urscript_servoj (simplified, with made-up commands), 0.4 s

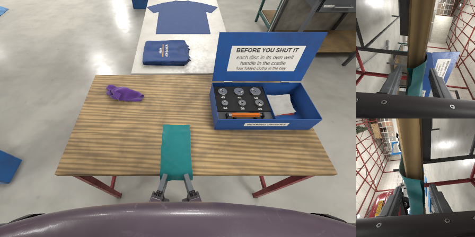R joints -12 11 -72 53 70 28 -47, 306 -38 -13, 96 28 -5, -5 0 -100, 48. L joints -6 13 -85 50 79 18 -39, 306 58 -12, 96 -28 -5, 5 0 100, 48. Torso joints 911. Base. Head 0 56. Camera 123 0 750, 56 0 -83, 0 -100 0
right: servoj([-0.2007, 0.1841, -1.2638, 0.9326, 1.2148, 0.4827, -0.8286])
right: rq_move(144)
left: servoj([-0.1059, 0.2279, -1.4836, 0.8763, 1.3734, 0.3108, -0.6782])
left: rq_move(144)
set_torso([0.911])
set_base([0.000, 0.000, 0.0000])
set_head([-0.0010, 0.9788])

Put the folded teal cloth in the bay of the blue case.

right: servoj([-0.1976, 0.1905, -1.2658, 0.9420, 1.2109, 0.4755, -0.8318])
left: servoj([-0.1037, 0.2308, -1.4809, 0.8833, 1.3668, 0.3099, -0.6839])
set_base([0.000, 0.000, -0.0005])
